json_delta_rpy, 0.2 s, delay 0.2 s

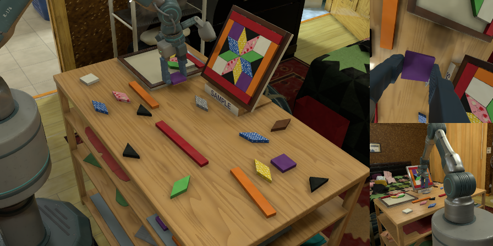R 581 -338 112, 21 -6 -98, 94 -26 22, 54. Base. Camera -348 -1160 840, 60 52 -61, 66 -75 2

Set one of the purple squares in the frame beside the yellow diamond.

{"arm": {"position": {"x": 37.3, "y": 41.4, "z": -0.2}, "grip": 0.56}}
